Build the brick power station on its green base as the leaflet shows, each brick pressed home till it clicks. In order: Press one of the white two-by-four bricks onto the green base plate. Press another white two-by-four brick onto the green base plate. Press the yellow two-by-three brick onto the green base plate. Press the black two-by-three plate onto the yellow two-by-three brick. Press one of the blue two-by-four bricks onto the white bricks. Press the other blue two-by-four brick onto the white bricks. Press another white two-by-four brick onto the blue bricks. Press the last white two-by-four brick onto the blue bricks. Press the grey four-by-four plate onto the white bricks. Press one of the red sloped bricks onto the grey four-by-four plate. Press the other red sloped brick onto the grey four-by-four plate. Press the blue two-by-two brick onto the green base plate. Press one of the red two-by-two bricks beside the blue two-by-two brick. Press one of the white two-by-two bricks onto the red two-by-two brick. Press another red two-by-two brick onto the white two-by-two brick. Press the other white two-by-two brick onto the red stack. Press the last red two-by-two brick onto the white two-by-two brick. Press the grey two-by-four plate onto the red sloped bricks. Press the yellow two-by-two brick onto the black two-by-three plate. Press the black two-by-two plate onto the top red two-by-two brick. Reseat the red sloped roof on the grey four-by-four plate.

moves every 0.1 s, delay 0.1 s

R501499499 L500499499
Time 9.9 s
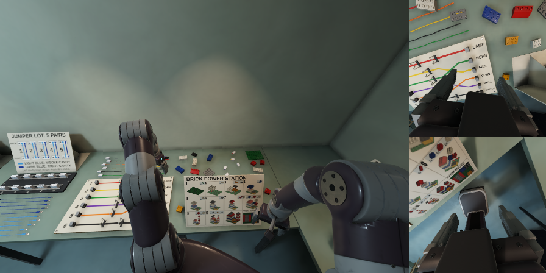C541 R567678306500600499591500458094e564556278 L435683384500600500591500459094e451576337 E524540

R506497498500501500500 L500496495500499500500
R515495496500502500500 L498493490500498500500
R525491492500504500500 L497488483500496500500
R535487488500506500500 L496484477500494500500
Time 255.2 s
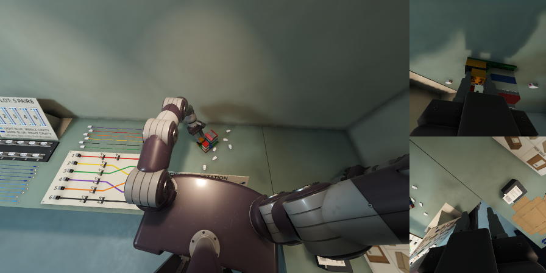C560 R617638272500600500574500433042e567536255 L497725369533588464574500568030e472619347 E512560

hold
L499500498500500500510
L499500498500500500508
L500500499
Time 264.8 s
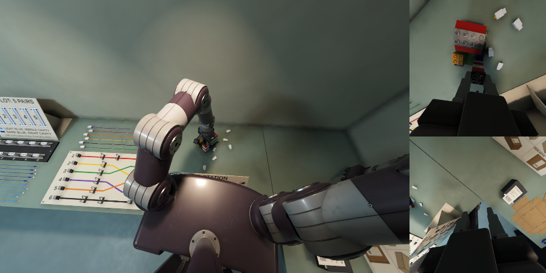C560 R617638272500600500574500433042e567536255 L505707355500600500567500426031e493585330 E512560

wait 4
L498500498
L497501497
L497501498
L498501499
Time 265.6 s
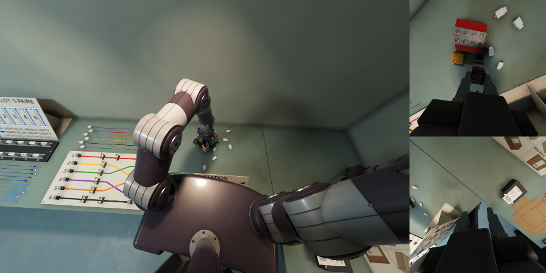C560 R617638272500600500574500433042e567536255 L504707355500600500567500426031e492585330 E512560

L499503499
L499503499
L499503499
hold
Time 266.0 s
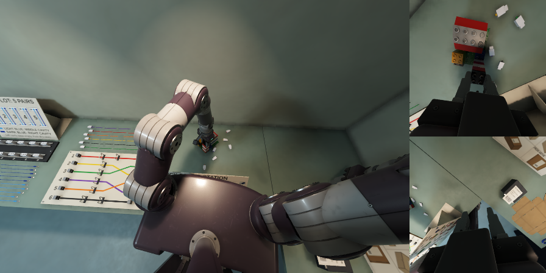C560 R617638272500600500574500433042e567536255 L504709355500600500567500426031e492586331 E512560

L499502499
hold
hold
L499505499
L499509499
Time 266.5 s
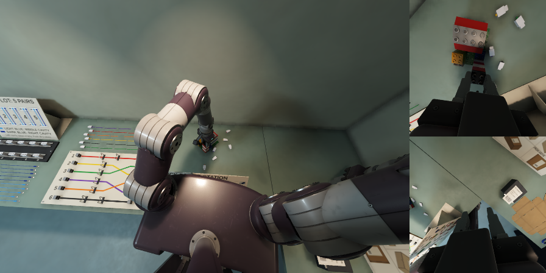C560 R617638272500600500574500433042e567536255 L504709355500600500567500426031e493587331 E512560

L499509499
L499509499
hold
hold
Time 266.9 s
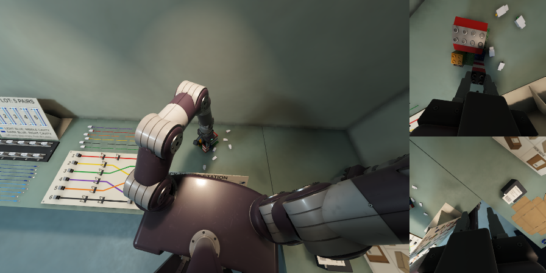C560 R617638272500600500574500433042e567536256 L504710356500600500567500426031e493588332 E512560

L498505499
L498502499
L499501499
hold
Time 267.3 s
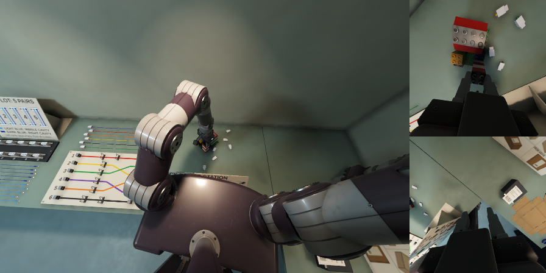C560 R617638272500600500574500433042e567536255 L504709355500600500567500426031e493587331 E512560

hold
hold
L499501499500500500511
hold
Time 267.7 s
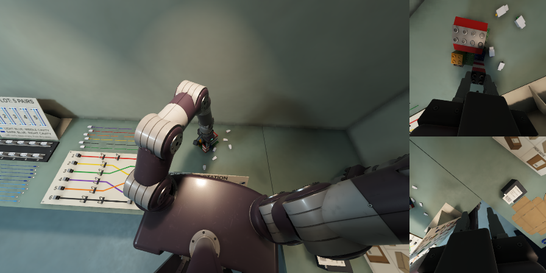C560 R617638272500600500574500433042e567536255 L504709355500600500567500426033e493587331 E512560

hold
hold
hold
hold
R499499499500500500540 L499489499
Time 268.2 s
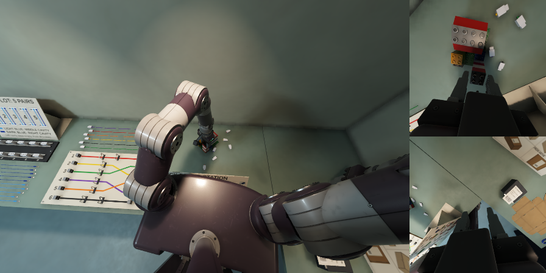C560 R617638272500600500574500433042e567536255 L504710355500600500567500426042e493587331 E512560

R498499500500500500540 L498477499
R491499506500500500530 L492466496500498500500
R483499514 L485460493500495500500
R474499523501501500500 L477458491500492500500
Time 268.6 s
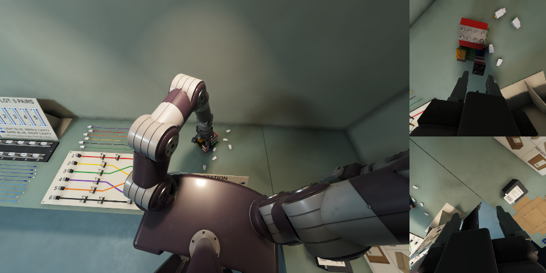C560 R614638275500600499574500433084e565536255 L501696353500600501570500428042e488575326 E512560

R467500531 L472458488499490500500
R463502535501501500500 L469459486499489500500
R462505536 L467461486499488501500
R462510536501501501500 L465463485499488501500
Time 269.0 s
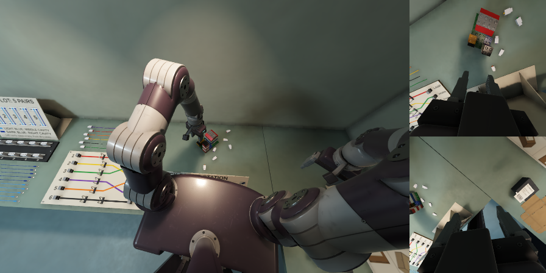C560 R600639290501600499573499432084e561535256 L489678348500600501580500441042e478559317 E512560

R462513536 L464465485499487501500
R462514536502501501500 L463467484499486501500
R462515536 L462468484499486501500
R463516536 L461469483499486501500
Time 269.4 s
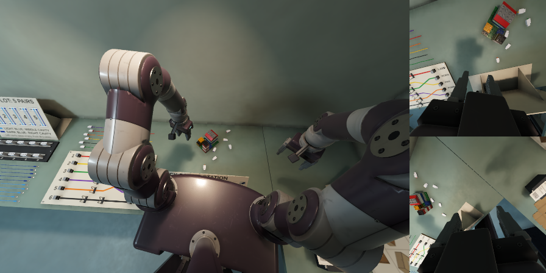C560 R585645304501600499572498431084e561536262 L475665343500600501590500456042e470550307 E512560

R463517536501501502500 L460470483499486501500
R463518535e499505519 L459472482499485501500e485482472
R464519535502501501500 L458473482499485501500e487483476
R464521534 L457475482499485501500e490486477
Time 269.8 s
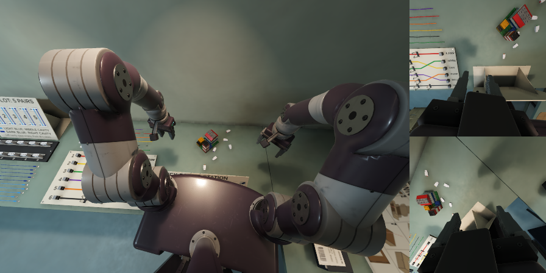C560 R568654321501600499571498430084e560542279 L455651334501600501598499479042e460539290 E512560

R464522534501501502500e494507521 L456477482499484501500e492488480
R465523534e494513511 L456478481499484501500e494491482
R466523534501501501500 L455479480499484501500e496494485
R466524533 L454483480499483501500e495496491
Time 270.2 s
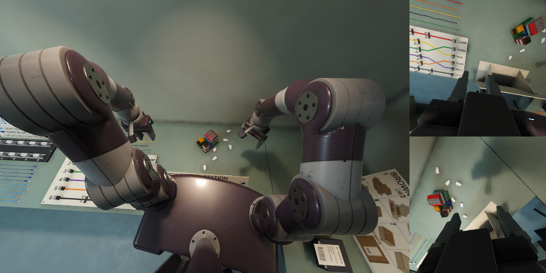C560 R553664336501600499570499428084e554553293 L436641326501600501600499503042e458536281 E512560

R466525533501501501500 L455487481499483501500
R467527532 L459493483499485502500
R468528531501501501500 L465498485498487502500
R469529531 L475499489499491501500
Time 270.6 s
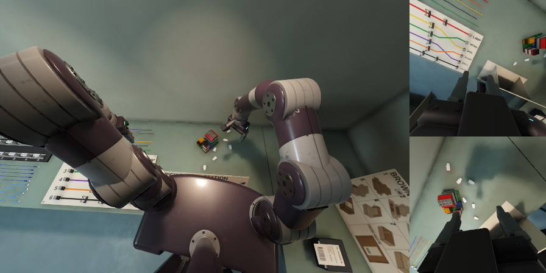C560 R539676351501600499569499427084e546566307 L418638319501600500597499526042e454536280 E512560

R469530530 L485499492499495501500
R470531529502501501500 L493499495
R472532528 L499499498500499501500
R473535527501501501500
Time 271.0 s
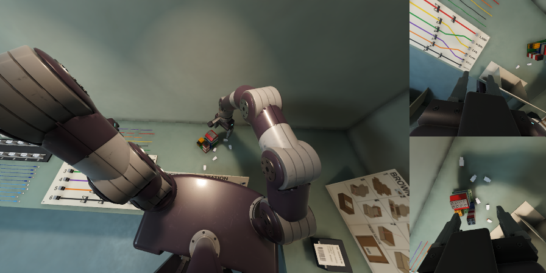C560 R525690364501600499568499427084e538583317 L414638317500600500595500530042e453536281 E512560

R475536525 L501499498
R479535521
R483530516
R490522509
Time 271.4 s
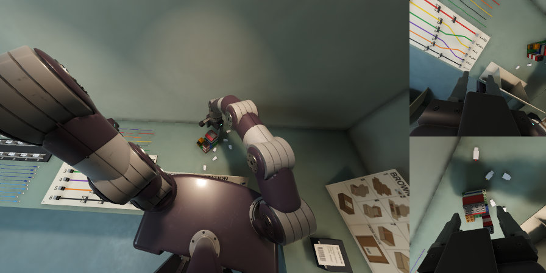C560 R516703372500600498568498426084e533599322 L414638317500600500595500530042e453536280 E512560

R496514504e495506510 Le499501501
R499506501
R501502499
R501499500501501500500
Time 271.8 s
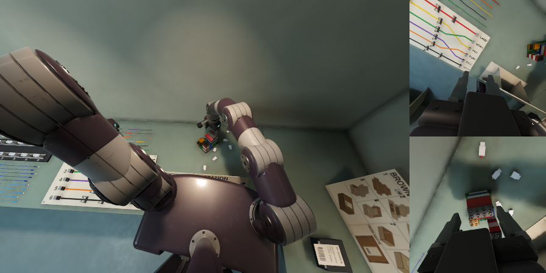C560 R514709375500600499568500426084e531605326 L414639317500600500595500530042e453536280 E512560

R501499499
hold
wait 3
L502499499
hold
